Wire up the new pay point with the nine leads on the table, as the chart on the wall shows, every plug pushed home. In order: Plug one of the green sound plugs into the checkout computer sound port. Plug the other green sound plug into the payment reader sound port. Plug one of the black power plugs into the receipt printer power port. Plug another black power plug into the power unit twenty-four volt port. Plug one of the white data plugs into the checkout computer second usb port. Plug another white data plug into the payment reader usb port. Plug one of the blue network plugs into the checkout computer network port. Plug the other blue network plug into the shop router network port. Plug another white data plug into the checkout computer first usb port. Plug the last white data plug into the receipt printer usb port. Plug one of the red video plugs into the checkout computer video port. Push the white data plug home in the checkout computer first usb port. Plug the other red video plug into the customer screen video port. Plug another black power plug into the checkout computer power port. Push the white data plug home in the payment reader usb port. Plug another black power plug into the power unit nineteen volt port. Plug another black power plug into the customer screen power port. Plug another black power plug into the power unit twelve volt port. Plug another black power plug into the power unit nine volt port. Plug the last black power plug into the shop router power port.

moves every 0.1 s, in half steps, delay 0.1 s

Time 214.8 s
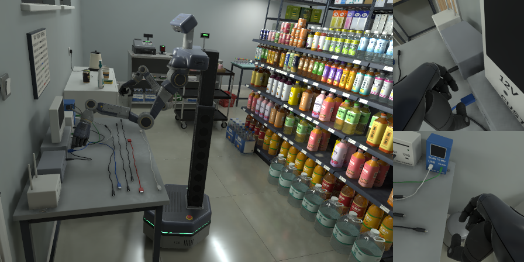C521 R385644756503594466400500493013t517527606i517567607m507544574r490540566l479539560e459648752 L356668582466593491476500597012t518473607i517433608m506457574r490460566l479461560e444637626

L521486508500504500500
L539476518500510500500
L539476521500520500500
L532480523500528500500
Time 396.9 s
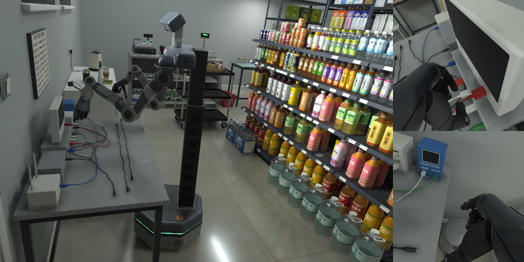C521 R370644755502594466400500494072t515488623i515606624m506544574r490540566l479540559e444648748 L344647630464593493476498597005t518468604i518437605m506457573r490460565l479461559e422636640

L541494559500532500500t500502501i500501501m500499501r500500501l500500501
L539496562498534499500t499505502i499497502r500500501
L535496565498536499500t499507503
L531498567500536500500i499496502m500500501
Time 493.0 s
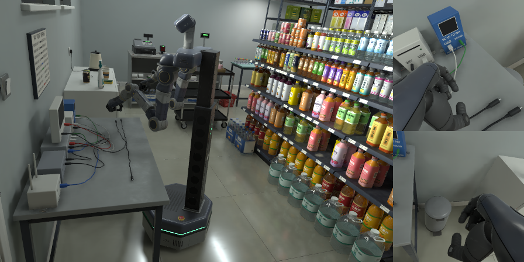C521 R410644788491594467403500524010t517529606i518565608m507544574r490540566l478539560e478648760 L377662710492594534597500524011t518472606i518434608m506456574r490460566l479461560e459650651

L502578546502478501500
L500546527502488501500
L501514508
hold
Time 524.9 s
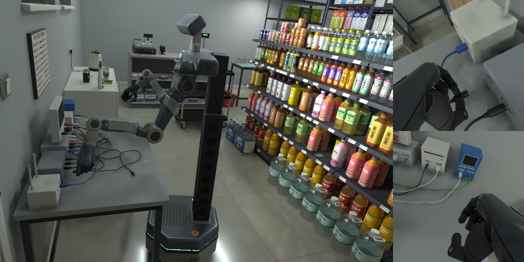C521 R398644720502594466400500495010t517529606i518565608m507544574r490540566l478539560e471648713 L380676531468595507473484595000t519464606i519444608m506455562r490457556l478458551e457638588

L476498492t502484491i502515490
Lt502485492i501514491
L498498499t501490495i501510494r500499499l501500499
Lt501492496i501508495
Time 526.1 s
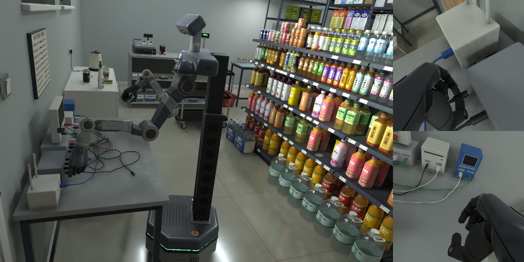C521 R398644720502594466400500495010t517529606i518565608m507544574r490540566l478539560e471648713 L374676529469595509475483595000t519464606i519444608m506455562r490456555l478458550e453636586

L497498498
L496498499
L494498498
L493498500t501490495i502510494l500500501
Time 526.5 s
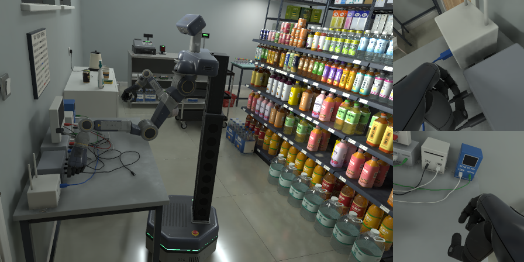C521 R398644720502594466400500495010t517529606i517565608m507544574r490540566l478539560e471648713 L374676528469595509475483595000t518464606i519444608m506455562r490456555l478458550e452635586

L491496499t502488494i503512493
Lt502486492i503514491
Lt503484491i504516490
Lt503482489i504517488
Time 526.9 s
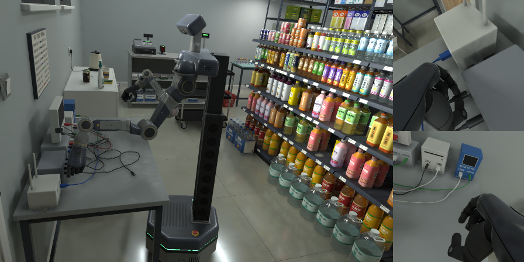C521 R398644720502594466400500495010t517529606i518565608m507544574r490540566l478539560e471648713 L373676528469595509474483595000t518464606i519444608m506455562r490456555l478458551e452634586

Li504518488
Lt504478486i505521485m500500501
L490496500t505473480i506525479
L487496501i507525478
L486494499t505472479i507526478
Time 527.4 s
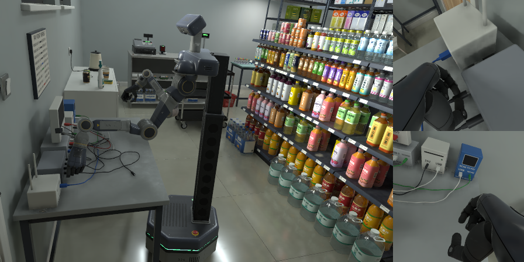C521 R398644720502594466400500495010t517529606i518565608m507544574r490540566l478539560e471648713 L373676528469595509474483595000t518463606i519444608m506455563r490456555l478458551e451634586

L484492498
L482492497
L481492496i507527477
L480494498
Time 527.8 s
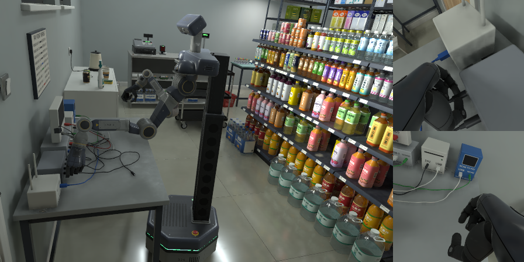C521 R398643720502594466400500495010t517529606i518565608m507544574r490540566l478539560e471648713 L372676528469595509474483595000t517462606i518443608m506455563r490456555l478458551e450633585

L481494496t505473479
hold
hold
hold
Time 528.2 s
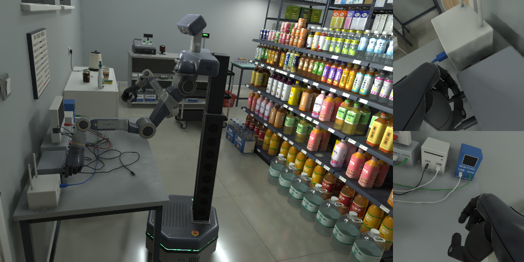C521 R398644720502594466400500495010t517529606i518565608m507544574r490540566l478539560e471648713 L371676528469595509474483595000t517462606i518443608m506455563r490456555l478458551e450632585

L494494501
L503496502
L508496503
L508496503
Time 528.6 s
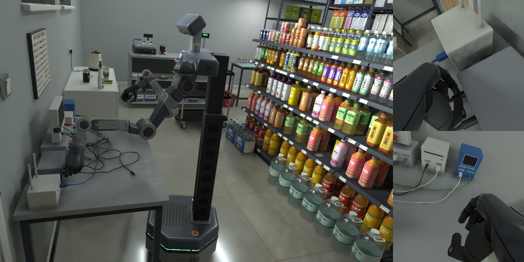C521 R397644719502594466400500495010t517529606i518565608m507544574r490540566l478539560e471648713 L371676528469595508474483595000t517462606i518443608m506455563r490456555l478458551e451634586

L506496505
hold
hold
hold
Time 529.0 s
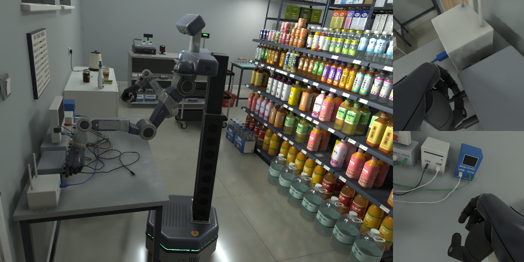C521 R397644719502594466400500495010t517529606i518565608m507544574r490540566l478539560e471648713 L372676528469595509475483595000t518462606i518443608m506455563r490456555l478458551e451634586

L499496502
L494496498t502479485i505522484
Lt501492496i502509496
Lt500501500i500499500
Lt501502500i500498500
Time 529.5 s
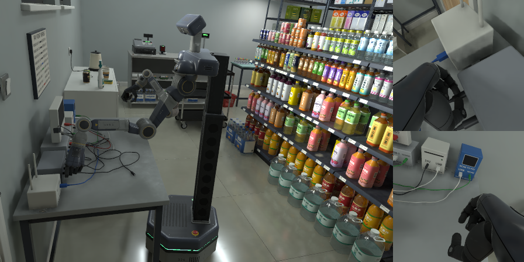C521 R398644720502594466400500495010t517529606i518565608m507544574r490540566l478539560e471648713 L372676528469595509474483595000t517463606i519443609m506455563r490456555l478458551e450633585

L494498501t501503499i499497499
Lt500504500i499496499
Lt500507500i499494499m500501505r500502504l500502503
Lm500500506r500501503l500501503
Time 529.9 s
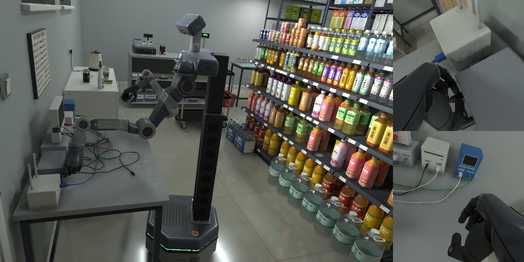C521 R397644719502594466400500495010t517529606i518565608m507544574r490540566l478539560e471648713 L370675528469595509475483595005t518467606i518438608m506455563r490456555l478458551e450633585

Lt500503500i500498500m500500506r500502506l501502505
Lm500500506r500501503l501501503
L504496501m500501505r500503504l500500502
L510484503r500502503l500500502
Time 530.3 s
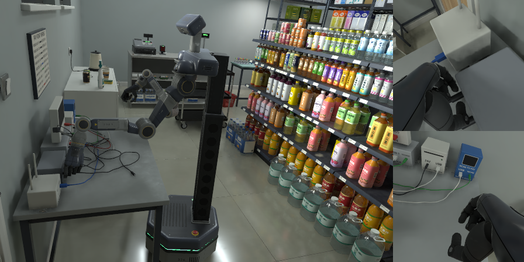C521 R398644720502594466400500495010t517529606i518565608m507544574r490540566l478539560e471648713 L370675528469595509475483595010t518471606i518435608m506456571r490459561l478460556e450633585

L516470504r500501503
L529464508m500500501
L536468511r500500502l500500502
L526482509r500499502
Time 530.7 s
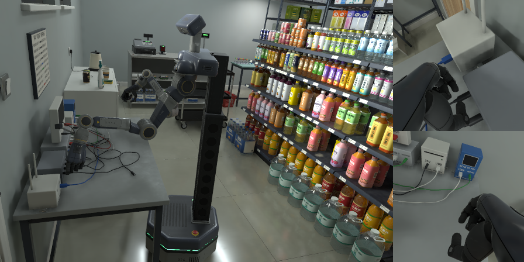C521 R398644720502594466400500495010t517529606i518565608m507544574r490540566l478539560e471648713 L375669529468595508475483595010t518471606i518435608m506456574r490460564l478460558e453636587

L509492504
Ll501501501
hold
hold
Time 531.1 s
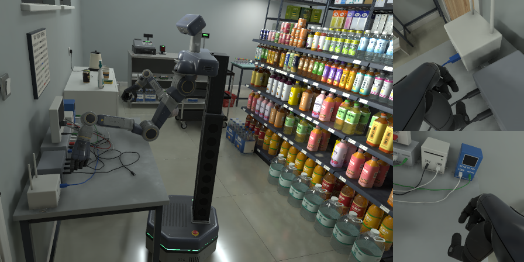C521 R398644720502594466400500495010t517529606i518565608m507544574r490540566l478539560e471648713 L377668530469595509475483595010t518471606i518435608m506456574r490460566l479461560e454636587

hold
L503498500
hold
L503498500
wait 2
L519484508500504500500
L534470517499510502500e528518503
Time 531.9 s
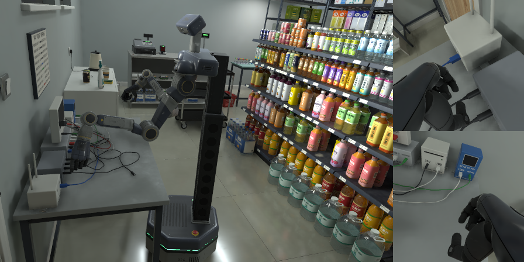C521 R398644720502594466400500495010t517529606i518565608m507544574r490540566l478539560e471648713 L377668530469595509475483595010t518471606i518435608m506456574r490460566l479461560e455637587

L532466523499518502500
L525466528499526502500
L517466527498532503500
L515466528498534503500
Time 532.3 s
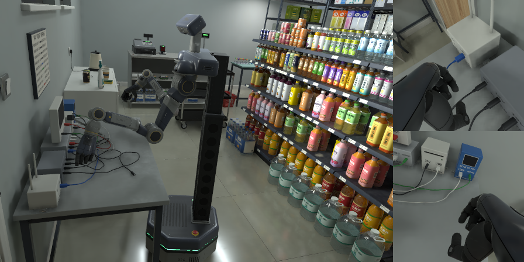C521 R398644720502594466400500495010t517529606i518565608m507544574r490540566l478539560e471648713 L384660535469594512491484598010t518471606i518435608m506456574r490460566l479461560e462641589

L512466528499536504500
L513464527499536504500
L515466528498536503500
L513466529498536503500
